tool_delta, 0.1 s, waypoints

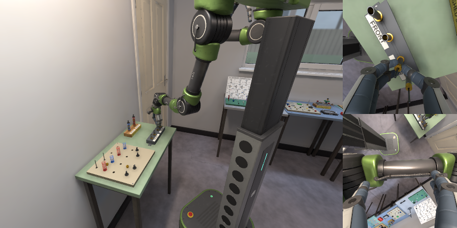R 400 -104 1110, 0 100 0, -63 0 78, 126, tips 0 -75 146, 12 74 147, -12 74 147. L -101 620 1119, 7 99 -8, -65 11 75, 3, tips 0 10 145, 12 -12 147, -12 -7 146. Base. Camera 1537, 1 43 90, 100 -2 0

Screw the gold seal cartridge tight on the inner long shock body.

R500500500500500500500 L501499500500499491501t500502500i500498500m500498500 B500500500
